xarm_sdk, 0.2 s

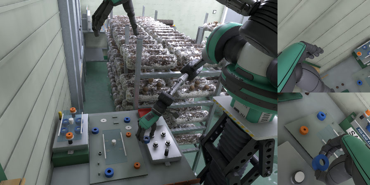R 374 -137 75, 1 1 -100, 94 33 1, 31, tips 15 24 124, 23 70 125, 6 69 125, -10 41 58, -21 40 53. L 533 -50 605, 0 0 -100, -100 0 0, 96, tips 15 12 123, 21 -106 124, 4 -106 125, -13 -107 122, -28 -104 102. Base. Camera 603 526 720, -22 -85 -48, -97 22 6
right.set_servo_cartesian([374.3, -137.2, 75.5, 179.3, -0.3, 109.1])
right.set_gripper_position(271)
right.move_thumb(14.8, 23.7, 124.3)
right.move_index(23.4, 69.9, 125.1)
right.move_middle(6.1, 68.8, 124.8)
right.move_ring(-9.7, 40.5, 57.8)
right.move_little(-21.3, 39.9, 52.7)
left.set_servo_cartesian([533.2, -50.3, 604.7, 179.9, 0.1, -90.0])
left.set_gripper_position(850)
left.move_thumb(15.0, 12.0, 123.1)
left.move_index(21.1, -105.7, 124.2)
left.move_middle(4.0, -106.2, 125.3)
left.move_ring(-12.6, -106.9, 121.5)
left.move_little(-28.1, -104.4, 102.2)
base.move(0.0, 0.0, 0.0)

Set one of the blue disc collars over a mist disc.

right.set_servo_cartesian([339.8, -129.6, 84.2, 179.8, -0.5, 117.6])
right.set_gripper_position(138)
right.move_thumb(15.7, 37.7, 121.4)
right.move_index(22.5, 62.1, 123.3)
right.move_middle(6.0, 61.9, 122.9)
right.move_ring(-9.8, 40.9, 57.2)
right.move_little(-21.2, 40.6, 52.0)
left.set_servo_cartesian([533.0, -50.2, 604.8, 179.9, 0.1, -90.0])
base.move(0.1, 0.0, 0.0)
